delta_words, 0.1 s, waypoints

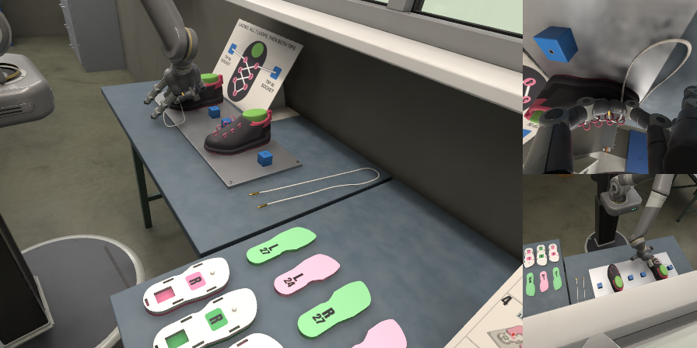R -229 469 1077, -10 82 57, -85 23 -47, 0, tips 0 -12 158, 30 122 160, 0 7 160, -30 122 159. Base. Camera 532, 5 58 81, 100 -9 0

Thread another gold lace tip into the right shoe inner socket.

R right 1 down 15 near 8 tipnear 5 cw 5 tipleft 3t500506497i500488510m500491495r500488510 B500500500
